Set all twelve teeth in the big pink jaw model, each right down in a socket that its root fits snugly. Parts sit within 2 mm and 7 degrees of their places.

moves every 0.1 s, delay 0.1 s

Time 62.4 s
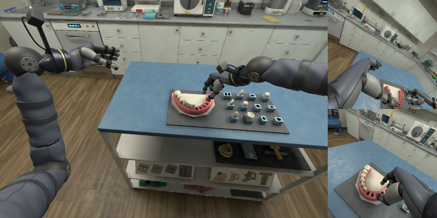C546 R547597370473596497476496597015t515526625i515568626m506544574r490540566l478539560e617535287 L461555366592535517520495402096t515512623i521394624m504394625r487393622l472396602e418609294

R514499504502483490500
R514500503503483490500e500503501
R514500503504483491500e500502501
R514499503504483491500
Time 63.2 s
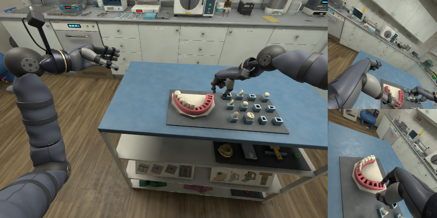C546 R559597373498600501434498575015t515526625i515568626m506544574r490540566l478539560e617539288 L461556366592535517520495402096t515512623i521394624m504394625r487393622l472396602e418609294

R515501502506483493500
R515500502507483493500
R515500502508483494500
R515500502508483495500
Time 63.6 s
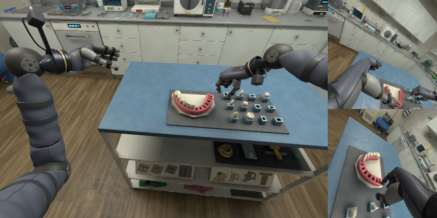C546 R566597374508599512417500556015t515526625i515568626m506544574r490540566l478539560e619542287 L461556366592535517520495402096t515512623i521394624m504394625r487393622l472396602e418609294

R516501502508484495500e504504496
R516500502508484496500
R515499502508483496500
R516500502509483497500
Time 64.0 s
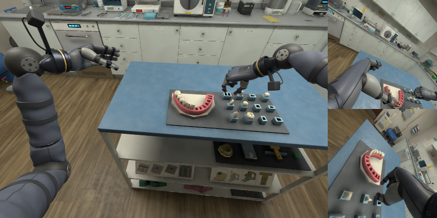C546 R573597376509596527405500532015t515526625i515568626m506544574r490540566l478539560e621546284 L461556366592535517520495402096t515512623i521394624m504394625r487393622l472396602e418609294

R515501502509484498500
R513505501507487498500
R510508501505490499500
R506515501503493500500
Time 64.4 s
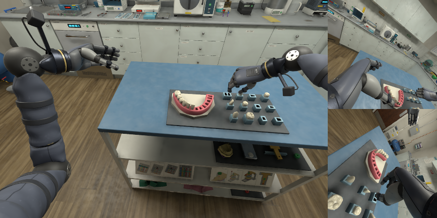C546 R578598377506592538401500514015t515526625i515568626m506544574r490540566l478539560e622549283 L461556366592535517520495402096t515512623i521394624m504394625r487393622l472396602e418609294

R503521500
R501519500501499500500
R500513500
R500506500
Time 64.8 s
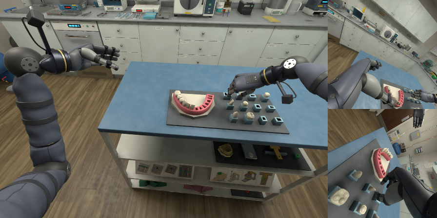C546 R580606377503591541400500509015t515526625i515568626m506544574r490540566l478539560e622554283 L461556366592535517520495402096t515512623i521394624m504394625r487393622l472396602e418609294

hold
hold
hold
R499507500
R499514499e499501502
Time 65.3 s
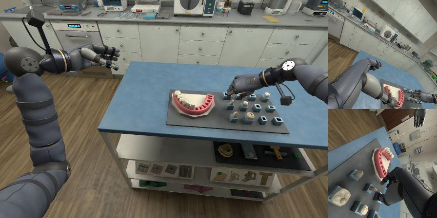C546 R579608377503591541400500509015t515526625i515568626m506544574r490540566l478539560e622555283 L461556366592535517520495402096t515512623i521394624m504394625r487393622l472396602e418609294

R500517499e499504501
R500516500t500506500i500494500e499507500
R500514500e499506500
R500510500t500506500i501493500
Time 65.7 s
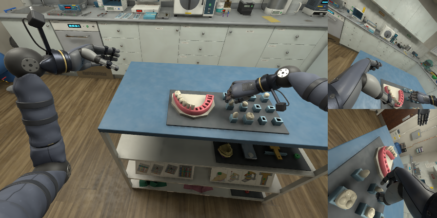C546 R579615377503591541400500509009t515530625i515564626m506544574r490540566l478539560e622557283 L461556366592535517520495402096t515512623i521394624m504394625r487393622l472396602e418609294

Rt500506500i501493500
Rt500506500i501493500
Rt500504499i500496499
Rt501508497i501493497m500500498r500500498l501501498
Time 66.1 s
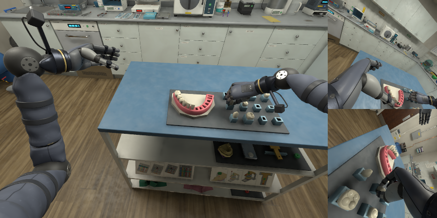C546 R579615377503591541400500509005t515532626i516560627m506544574r490540566l478539560e622557284 L461556366592535517520495402096t515512623i521394624m504394625r487393622l472396602e418609294

Rt501512495i502489495m500500497r500500497
Rl501501497
Rt501512496i502488496m500500497r500500497
Rt501512497m500500497r500500497l501500498
R500499500m500500497l500500498
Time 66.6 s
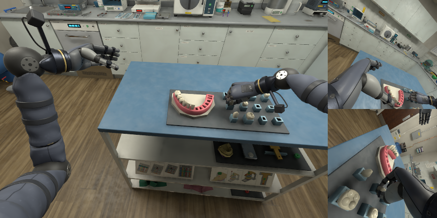C546 R579615377503591541400500509004t515533624i516560626m506544570r490540563l479540557e622558284 L461556366592535517520495402096t515512623i521394624m504394625r487393622l472396602e418609294

R500494500m500500497r500500497l500500498
R500487500
R500476500m500500497r500501497l500501498
R500469499
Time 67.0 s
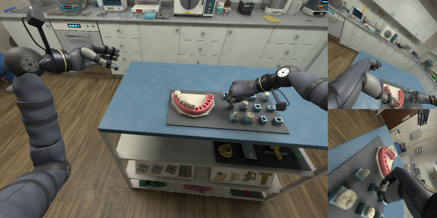C546 R579610377503591541400500509003t515534625i516560626m506544567r490540559l479540554e622556283 L461556366592535517520495402096t515512623i521394624m504394625r487393622l472396602e418609294

R498465499500502499500m500500497r500501498l500501498
R495466499500504499500
R490472498500509500500m500501498r500501498l500501498e503482496
R485480496500513500500e504483494
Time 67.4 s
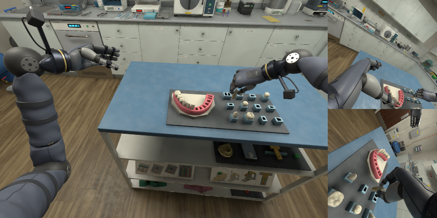C546 R577597377507591540401500516003t515534625i516560626m506544564r490541557l478541552e623549282 L461556366592535517520495402096t515512623i521394624m504394625r487393622l472396602e418609294

R481489495501516500500e503484495
R479496494501518500500m500500499r500502499e501484497
R478499495501519501500
R478500495501519501500
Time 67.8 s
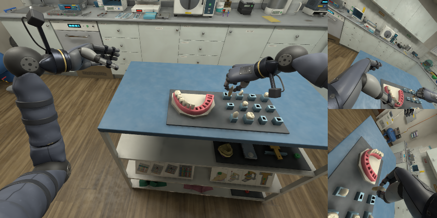C546 R570594375516591539407500537004t515534625i516560626m506545563r490543556l478542551e624544281 L461555366592535517520495402096t515512623i521394624m504394625r487393622l472396602e418609294

R478500494501519501500
R478500494501520501500
R478500495500520501500
R478500496500520501500
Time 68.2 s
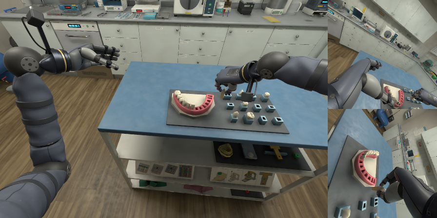C546 R561594372525591534421499562004t515534625i516560626m506545563r490543556l478542551e622538283 L461556366592535517520495402096t515512623i521394624m504394625r487393622l472396602e418609294

R478500496501519501500
R478499495502519501500
R478499495501520501500
R478499495501520501500e476494521
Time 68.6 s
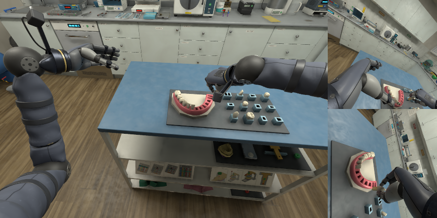C546 R553594370533590527442497581004t515534625i516560626m506545563r490543556l478542551e616536289 L461556366592535517520495402096t515512623i521394624m504394625r487393622l472396602e418609294

R478500495501519500500
R479500495501519500500
R479500496500519501500
R480500496500519501500
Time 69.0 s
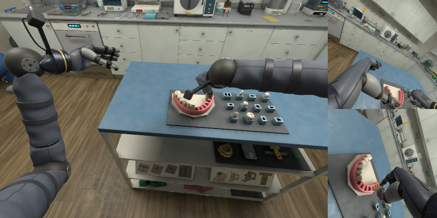C546 R543594367539591517470495595004t515534625i516560626m506545563r490543556l478542551e602535300 L461556366592535517520495402096t515512623i521394624m504394625r487393622l472396602e418609294

R483500496501516501500
R486500497501512501500
R491500498500508500500
R496501498500505500500
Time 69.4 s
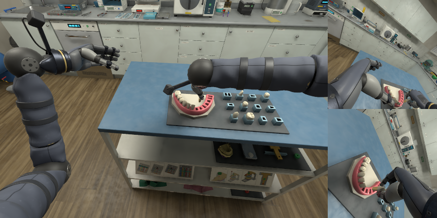C546 R537594366540591510488494599004t515534625i516560626m506545563r490543556l478542551e595535304 L461556366592535517520495402096t515512623i521394624m504394625r487393622l472396602e418609294

R499502499500502500500
R499503500
R500502500
Re498497500
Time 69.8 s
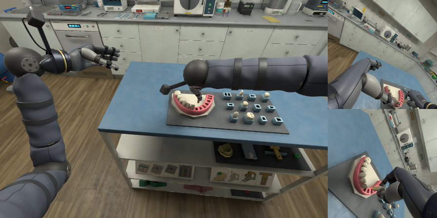C546 R536595366540591509491494599004t515534625i516560626m506545563r490543556l478542551e592535305 L461556366592535517520495402096t515512623i521394624m504394625r487393622l472396602e418609294

hold
hold
R500504500
R501509500
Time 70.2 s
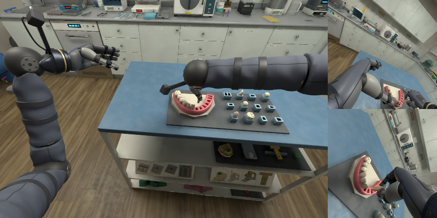C546 R536595366540591509491494599004t515534625i516560626m506545563r490543556l478542551e592535305 L461556366592535517520495402096t515512623i521394624m504394625r487393622l472396602e418609294

R501515499
R501517499
R500517500
R500515500
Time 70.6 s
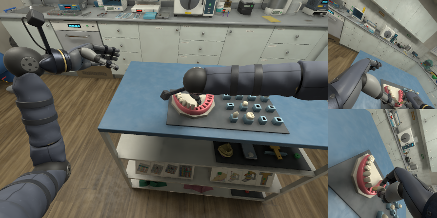C546 R536601366540591509491494599004t515534625i516560626m506545563r490543556l478542551e592537306 L461556366592535517520495402096t515512623i521394624m504394625r487393622l472396602e418609294

R500513500
R500513500
R500513500
R500513500t502509498i501491498e497505502
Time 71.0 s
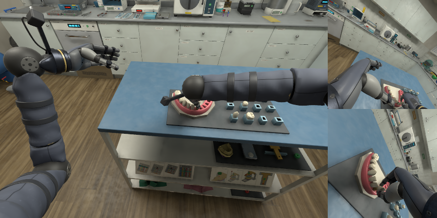C546 R536608366540591509491494599004t515534625i516560626m506545563r490543556l478542551e592542307 L461556366592535517520495402096t515512623i521394624m504394625r487393622l472396602e418609294

R500510500t500503499i500497499e498501501
R500506500t500499500i500501500
Rt500498500i500502500
Rt500497500i500503500
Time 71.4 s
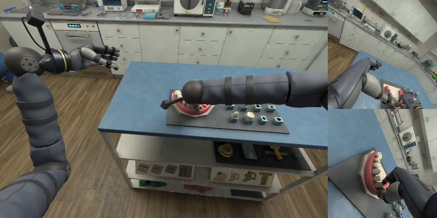C546 R536611366540591509491494599006t515532625i516561626m506545563r490543556l478542551e591542307 L461556366592535517520495402096t515512623i521394624m504394625r487393622l472396602e418609294

Rt500496500i500504500
Rt500494500i500505500m500499505r500498504l501498504
Rm500499504l500499503
Rt500498500m500499508r500498507l501498506
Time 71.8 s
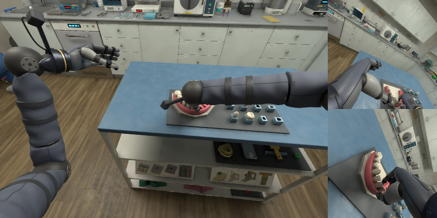C546 R536611366540591509491494599013t515527625i516566626m506544565r490542558l478541553e591542307 L461555366592535517520495402096t515512623i521394624m504394625r487393622l472396602e418609294

Ri499501499m500500505r500500504l500499503
Rr500500504l500500503
R500495500m500500502l500500502
R500487499m500500503r500500502
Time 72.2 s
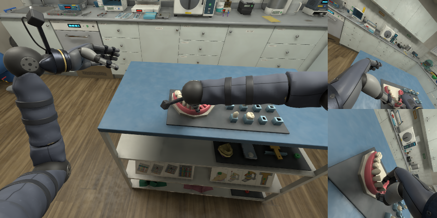C546 R536611366540591509491494599015t515526625i515568625m507544571r490541563l478540557e591542307 L461556366592535517520495402096t515512623i521394624m504394625r487393622l472396602e418609294

R500478499r500500502
R501472500l500500501
R505474502500497499500m500500501r500499501
R510481504500493499500
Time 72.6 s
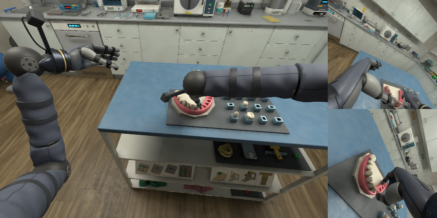C546 R537600366540591510489494599015t515526625i515568625m507544573r490541566l478540559e593537305 L461556366592535517520495402096t515512623i521394624m504394625r487393622l472396602e418609294

R517490507499489499500
R524496510499485498500l501499501e525496485
R528499512500482497500e528497482
R529500512500481498500
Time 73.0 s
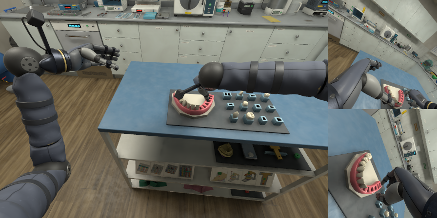C546 R545597370541590516472495596014t515526625i515568625m507543574r490540566l479539560e600536301 L461556366592535517520495402096t515512623i521394624m504394625r487393622l472396602e418609294

R529501512500481498500
R529500512500481498500
R529500513500481498500
R529500512500481498500
